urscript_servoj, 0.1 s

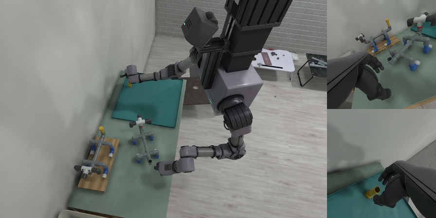R joints 15 26 60 -12 -68 81, 456 -606 96, -1 0 -100, 12 -99 0, 38, tips 15 19 124, 23 73 125, 5 72 126, -11 40 66, -27 38 59. L joints -20 3 130 20 -75 -12, 349 217 177, -3 -15 -99, -95 30 -2, 56, tips 15 -12 124, 24 -83 125, 5 -83 125, -11 -40 66, -27 -38 59. Torso joints 586. Base. Camera 496 645 1428, -15 -55 -82, -97 23 3
servoj([0.2564, 0.4547, 1.0435, -0.2078, -1.1895, 1.4182]) # right
rq_move(153) # right
set_thumb([0.015, 0.019, 0.124]) # right
set_index([0.023, 0.073, 0.125]) # right
set_middle([0.005, 0.072, 0.126]) # right
set_ring([-0.011, 0.040, 0.066]) # right
set_little([-0.027, 0.038, 0.059]) # right
servoj([-0.3508, 0.0521, 2.2707, 0.3467, -1.3064, -0.2120]) # left
rq_move(106) # left
set_thumb([0.015, -0.012, 0.124]) # left
set_index([0.024, -0.083, 0.125]) # left
set_middle([0.005, -0.083, 0.125]) # left
set_ring([-0.011, -0.040, 0.066]) # left
set_little([-0.027, -0.038, 0.059]) # left
set_torso([0.586])
set_base([0.000, 0.000, 0.0000])

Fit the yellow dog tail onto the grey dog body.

servoj([0.2749, 0.4369, 0.9679, -0.2363, -1.1315, 1.4362]) # right
rq_move(175) # right
set_thumb([0.015, 0.023, 0.124]) # right
set_index([0.023, 0.068, 0.125]) # right
set_middle([0.005, 0.066, 0.126]) # right
set_little([-0.027, 0.037, 0.059]) # right
rq_move(115) # left
set_thumb([0.015, -0.013, 0.124]) # left
set_index([0.024, -0.081, 0.125]) # left
set_middle([0.005, -0.082, 0.125]) # left
set_ring([-0.012, -0.040, 0.065]) # left
set_base([0.000, 0.000, 0.0003])
